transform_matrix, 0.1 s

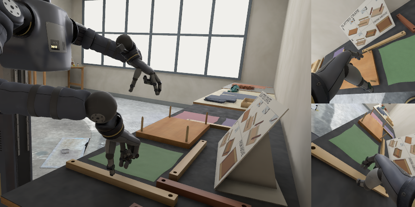R 512 -301 850, 0 0 -100, 26 96 0, 40, tips 15 20 124, 24 75 126, 7 75 125, -10 40 66, -21 39 59. L 488 66 1025, 0 0 -100, -100 0 0, 96, tips 15 12 123, 24 -105 124, 6 -106 125, -9 -40 67, -22 -39 60. Base. Camera 708 -881 1160, -17 97 -19, 98 19 8
right matrix: -0.965 0.264 -0.004 0.512 0.264 0.965 0.002 -0.301 0.004 0.000 -1.000 0.850; gripper: 0.040; thumb: 0.015 0.020 0.124; index: 0.024 0.075 0.126; middle: 0.007 0.075 0.125; ring: -0.010 0.040 0.066; little: -0.021 0.039 0.059
left matrix: 0.001 -1.000 -0.001 0.488 -1.000 -0.001 0.001 0.066 -0.001 0.001 -1.000 1.025; gripper: 0.096; thumb: 0.015 0.012 0.123; index: 0.024 -0.105 0.124; middle: 0.006 -0.106 0.125; ring: -0.009 -0.040 0.067; little: -0.022 -0.039 0.060
base: 0.000 0.000 0.000

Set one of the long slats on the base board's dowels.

right matrix: -0.964 0.264 -0.005 0.511 0.264 0.964 0.001 -0.301 0.005 -0.001 -1.000 0.833; middle: 0.007 0.074 0.125; little: -0.021 0.039 0.060
left index: 0.024 -0.106 0.124; ring: -0.010 -0.040 0.067; little: -0.021 -0.039 0.060
